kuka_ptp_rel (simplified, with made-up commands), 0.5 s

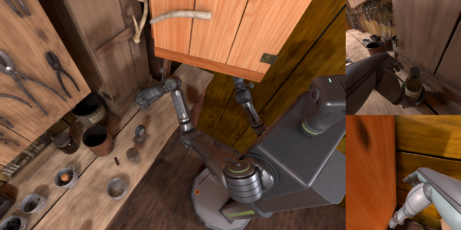R joints -1 1 129 -68 -27 163, 571 -342 1301, 84 21 51, 22 -97 3, 114, tips 18 -13 147, 25 124 148, 5 125 149, -15 125 145, -33 123 122. L joints 45 -8 90 -44 -99 84, 788 180 1160, 52 -7 -85, -21 -98 -6, 100, tips 18 3 148, 25 -115 150, 4 -115 150, -15 -115 145, -33 -113 127. Torso joints 907. Camera 156 528 2032, 39 -37 -84, -66 -75 2

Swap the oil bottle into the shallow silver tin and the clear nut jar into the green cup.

R: PTP_REL {A1 0.03, A2 0.02, A3 -0.05, A4 -0.02, A5 -0.02, A6 0.03}
L: PTP_REL {A1 0.02, A2 0.69, A3 -7.27, A4 1.26, A5 5.25, A6 5.01}
L: GRIP(90.2)
L: SET_thumb({thumb_x -0.1, thumb_y -3.9, thumb_z 0.0})
L: SET_index({index_x 0.0, index_y 8.2, index_z 0.0})
L: SET_middle({middle_x 0.0, middle_y 3.8, middle_z 0.0})
L: SET_ring({ring_x 0.0, ring_y 4.1, ring_z 0.0})
L: SET_little({little_x 0.6, little_y 6.4, little_z 3.1})
